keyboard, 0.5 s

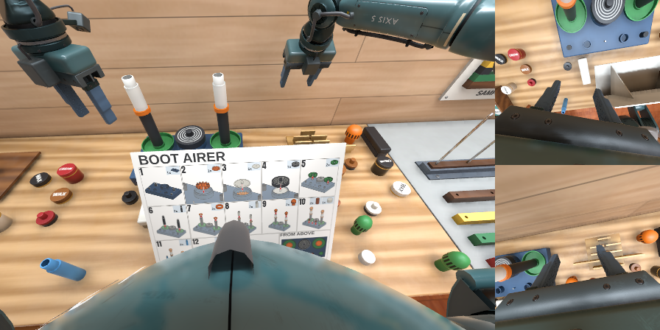R 142 269 550, -5 91 42, 99 1 11, 70. L -307 229 335, 0 100 0, 95 0 -32, 62. Base. Head -3 49. Camera 531, 0 76 65, 100 0 0

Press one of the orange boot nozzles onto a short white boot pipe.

R> d103 f54 w12 k2 e15
